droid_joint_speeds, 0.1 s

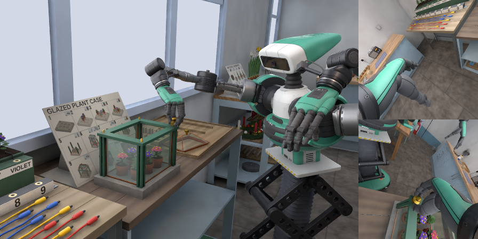R joints 107 16 -80 56 126 -97 -76, 529 -10 212, 1 0 -100, -55 83 0, 21, tips 15 28 125, 24 64 125, 7 64 126, -10 40 66, -21 39 59. L joints 78 130 -37 123 105 -79 28, 299 484 302, 0 1 -100, -91 -42 0, 96, tips 15 12 123, 21 -106 124, 4 -106 125, -13 -107 122, -28 -104 102. Torso joints 222. Base. Camera 753 1175 550, -19 -94 -26, -98 19 5

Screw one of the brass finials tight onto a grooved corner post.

[0.07, 0.67, -0.13, 1.08, -0.26, 1.09, 1.60, 0.96, 0.009, 0.040, -0.014, -0.004, -0.037, -0.004, -0.010, -0.008, -0.012, 0.001, -0.008, -0.009, 0.000, 0.000, 0.000, 0.01, 0.00, 0.02, 0.00, 0.01, -0.01, 0.00, 0.00, 0.000, 0.000, 0.000, 0.000, 0.000, 0.000, 0.000, 0.000, 0.000, 0.000, 0.000, 0.000, 0.000, 0.000, 0.000, -0.003, 0.000, 0.000, 0.00]
